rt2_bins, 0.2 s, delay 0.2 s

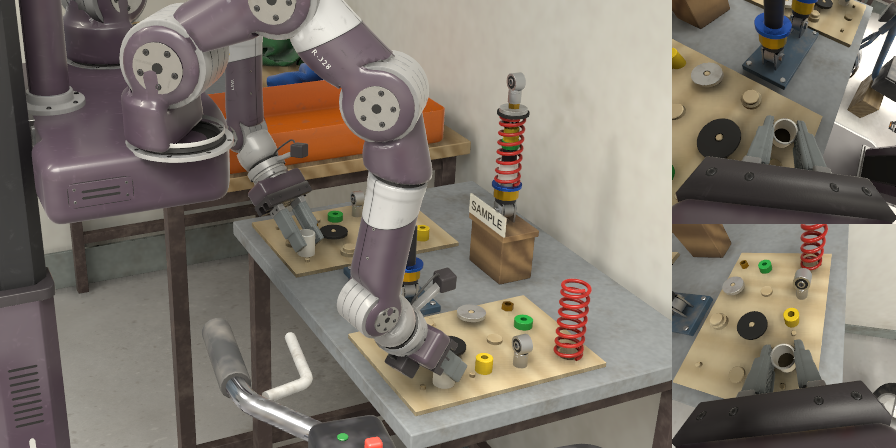R 401 -281 30, 67 25 -70, 35 -94 0, 30. L 374 163 28, 25 -67 -70, -94 -34 -1, 29. Base. Camera -260 -1369 840, 37 82 -43, 91 -40 1

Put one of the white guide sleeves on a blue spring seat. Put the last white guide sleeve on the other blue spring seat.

0 130 138 146 128 128 140 255 132 122 149 128 128 128 255 128 128 128
